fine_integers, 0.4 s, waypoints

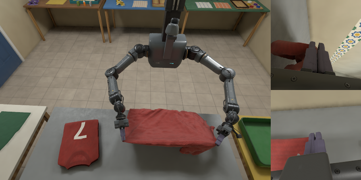R 814 -317 975, 92 21 -34, 22 -98 0, 2. L 810 292 974, 77 -61 -21, 17 -13 98, 6. Base. Camera 1201 -210 1937, -64 -4 -76, -6 100 0
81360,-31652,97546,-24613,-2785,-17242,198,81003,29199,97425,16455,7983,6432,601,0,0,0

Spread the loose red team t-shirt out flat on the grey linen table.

85721,-31552,96894,-25040,-1860,-17496,167,85309,29178,96759,16153,8798,7092,34,-7,8,3
